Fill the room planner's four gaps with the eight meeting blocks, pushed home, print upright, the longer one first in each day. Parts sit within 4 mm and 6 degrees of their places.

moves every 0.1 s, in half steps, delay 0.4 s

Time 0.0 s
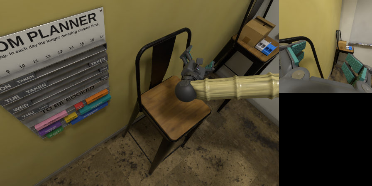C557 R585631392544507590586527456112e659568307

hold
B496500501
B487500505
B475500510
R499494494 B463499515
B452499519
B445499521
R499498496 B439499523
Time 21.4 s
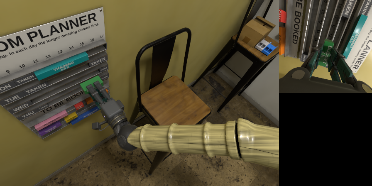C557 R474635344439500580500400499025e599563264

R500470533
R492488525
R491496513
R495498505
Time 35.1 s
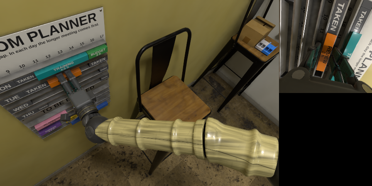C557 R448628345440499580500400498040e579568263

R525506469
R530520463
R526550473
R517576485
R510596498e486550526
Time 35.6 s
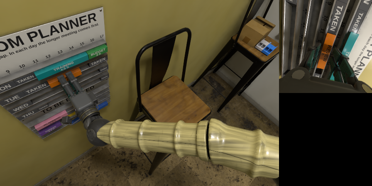C557 R450628342440498580501400498040e581566262

R507602502498500500500
R505602503
R505602503500500498500
R507602502
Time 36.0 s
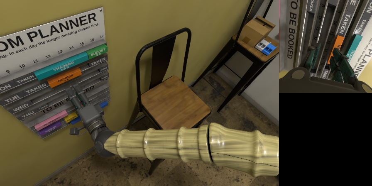C557 R455640337440499580500400499040e584569265

R505600503
R503594505
R500584508
R495560514
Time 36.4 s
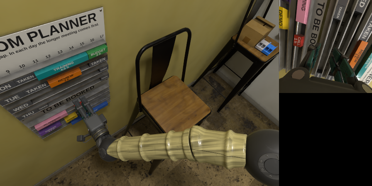C557 R457663338440500580500400499040e580582271

R490536519
R489516515
R492504508
hold
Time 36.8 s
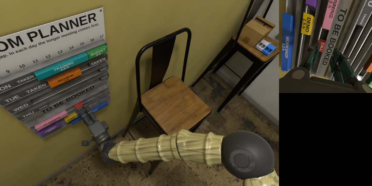C557 R457682340440500580500400499040e576597275

R498498500
hold
hold
hold
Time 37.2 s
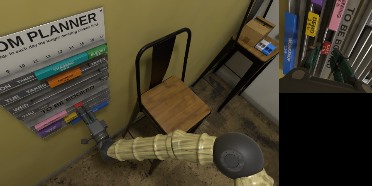C557 R455685343440500580500400499040e574602276

R495500505498500500500
R488500511
R484500517
R484500519
R489502513
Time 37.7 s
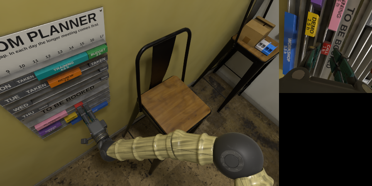C557 R455685343440500580500400499040e574602276

R496500507
R499498502
hold
R500500500500502498460
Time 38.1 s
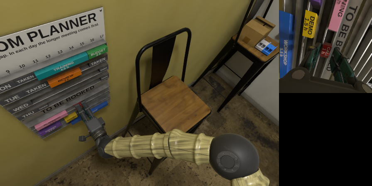C557 R452686346440500580500400500040e572604276

hold
R500500498500500500500
R500500500
hold
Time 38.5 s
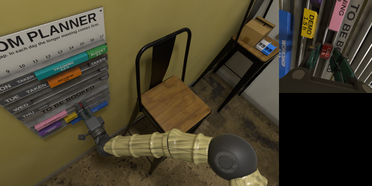C557 R451686347440500580500400500040e571605276

hold
hold
R504500493
R509500485
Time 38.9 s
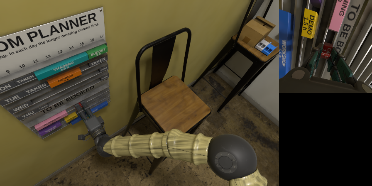C557 R451686347440501580499400500025e571604275

R515500480
R519500477
R524500471e512480499
R527498466
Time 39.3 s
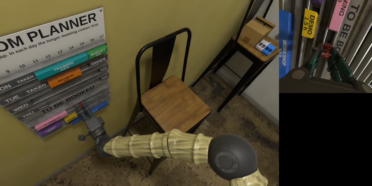C557 R452686346440501580499400500025e571604275

R530488463
R531476469
R531448486
R530418503
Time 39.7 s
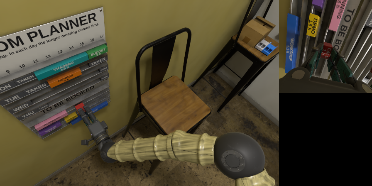C557 R456686341440501580499400501025e574601276

R528400512
R529394517
R528394522
R526396522
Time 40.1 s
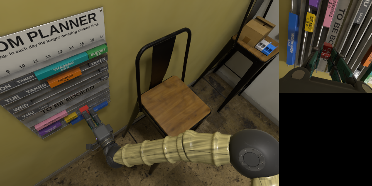C557 R463678336440501580499400501025e580594275

R526394520502500501500
R526396520e542436469
R522404521
R516416523
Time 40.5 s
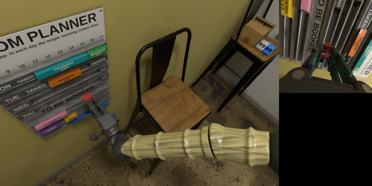C557 R470655340440501580499400501025e591578271

R503442526
R490470527
R487488522
R491496513
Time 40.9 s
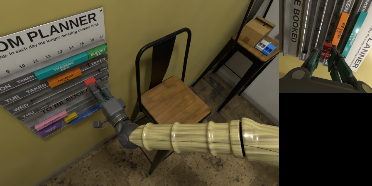C557 R475634344440500580500400500025e600565265

hold
hold
hold
hold
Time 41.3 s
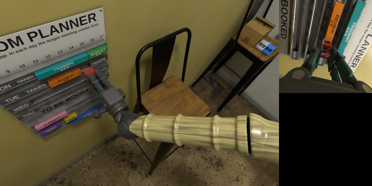C557 R473628350440500580500400500025e601562263

hold
R498500499
R494502500498504499500
R490502502
R491500504
R494498508
R494498508
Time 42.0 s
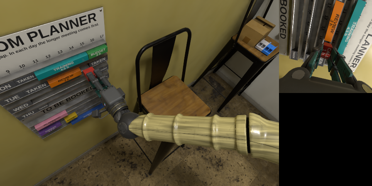C557 R473628350440500580500400500025e600562264

R491500506
R491500504
R493500506
R494500508
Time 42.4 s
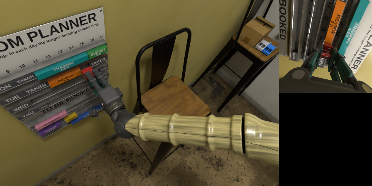C557 R471628351441501581499400501025e597562263

R494500508
R493500506
R493500506
R492500508
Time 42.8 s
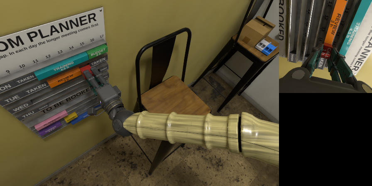C557 R470628352441501581499400501025e596563263

R492500508
R494500508
R494500508
R494500508
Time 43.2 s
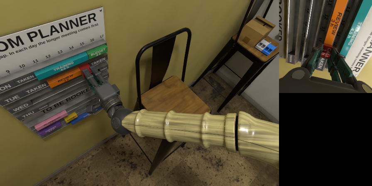C557 R468628354441501581499400501025e594564264

R494500508
R492500508
R493500506
R495500503
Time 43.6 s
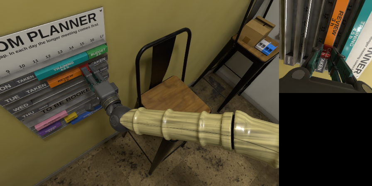C557 R467628356441501581499400501025e593565264

R497500503
hold
R498500500
hold
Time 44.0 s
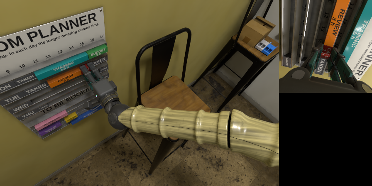C557 R466628358441501581499400501025e592566265

hold
hold
R498500500500500500515
hold
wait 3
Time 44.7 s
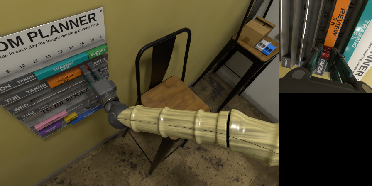C557 R465628358441501581499400501025e591566265

hold
R507498488
R516500475
R526510464
R527526462
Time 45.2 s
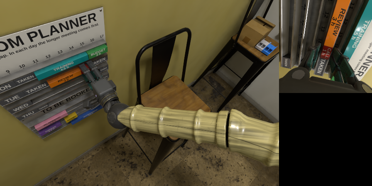C557 R465628358441501581499400501040e591567265

R517558469
R503586481
R495606487
R492610492e471564530
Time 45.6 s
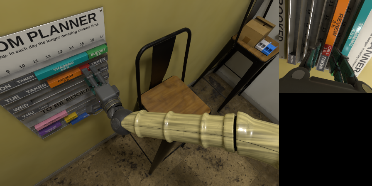C557 R470631351441501581499400501040e596565264

R492608492500498500500e468568529
R490606492
R492610494
R492608492
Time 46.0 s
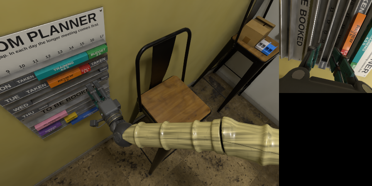C557 R470649348441501581499400501040e594572269

R492608492
R492606492
R492608494
R490608492500498500500
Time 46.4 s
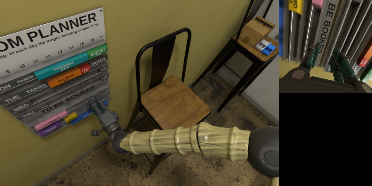C557 R468673347441501581499400501040e588588275

R490604494
R489592499
R485566506
R483542513
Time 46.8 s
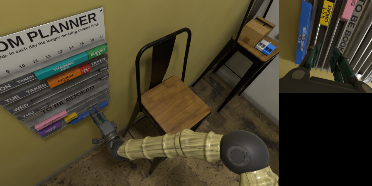C557 R466696345441501580499400501040e581605279

R487520514
R492506508
R495498503
R498498500
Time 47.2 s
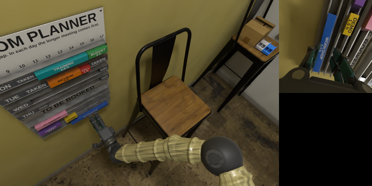C557 R463714346440501580499400501040e575622280

hold
hold
hold
R493500506
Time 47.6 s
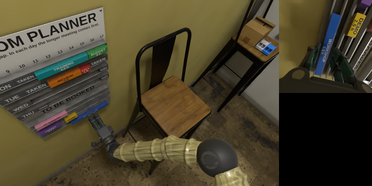C557 R461715348440501580499400501040e573625279

R488500511
R486502516502500500500
R486500518
R489500513
R494498508
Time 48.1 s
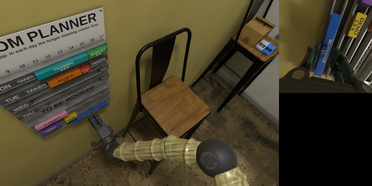C557 R461715349440501580499400501040e573626279

hold
R498500500
R500500500500500500460
hold
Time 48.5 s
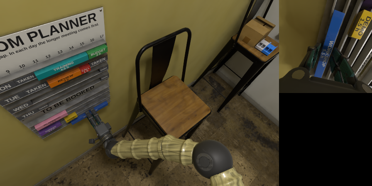C557 R458716352440500580499400500040e571628279

hold
hold
hold
hold
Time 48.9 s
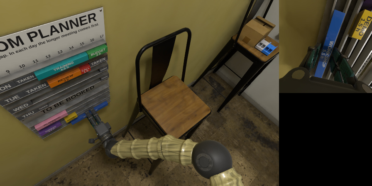C557 R458716352440500580499400500032e570628279

R504500493
R509500485
R513500480
R519500477
R524500471e515478502
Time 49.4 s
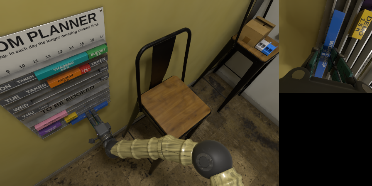C557 R458716352440500580499400500025e571628279

R527498466e513478503
R526488463
R523478461
R508450467
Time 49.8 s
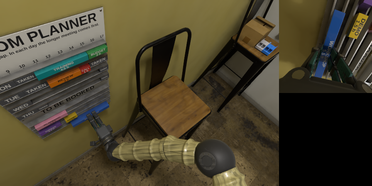C557 R461716348440500580499400500025e573626279

R494420475
R484402479
R479396483500498502500
R477396483
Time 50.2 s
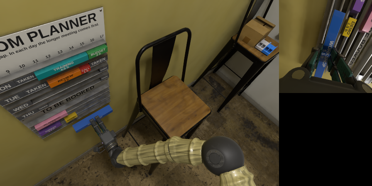C557 R466714340440501580499400500025e576620280

R478396485
R477394483
R479394483
R479394483
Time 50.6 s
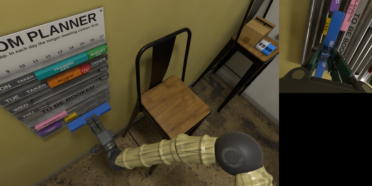C557 R463692335440500580500400500025e579601277

R480398485e500428469
R478400487
R478406487
R477424498
